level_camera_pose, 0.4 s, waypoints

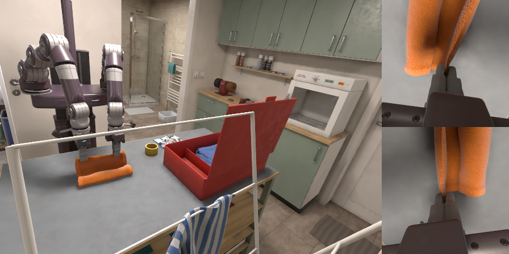R -417 523 752, 1 100 0, 61 0 -79, 4. L -297 525 827, 0 100 1, -62 -1 78, 6. Base. Camera 1462, 5 38 92, 99 -13 0
R396631438501600500561500421004 L426631457500600501438499578006 B500500500

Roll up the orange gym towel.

R399629434500600500561500421000 L429629453
